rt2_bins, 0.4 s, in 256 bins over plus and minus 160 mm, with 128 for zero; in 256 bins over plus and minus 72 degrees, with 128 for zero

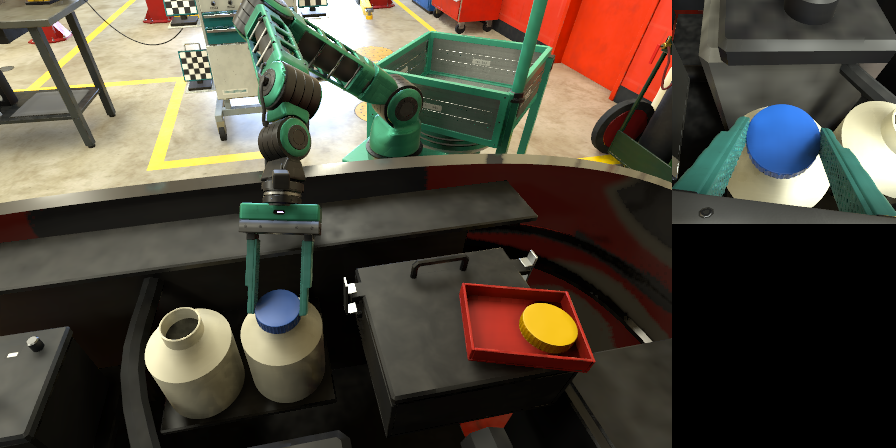R 1010 104 948, 61 37 -70, 53 -85 1, 72. Camera 1272 414 1469, -61 -44 -66, -57 82 -2

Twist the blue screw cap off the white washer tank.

0 129 128 128 128 128 178 140
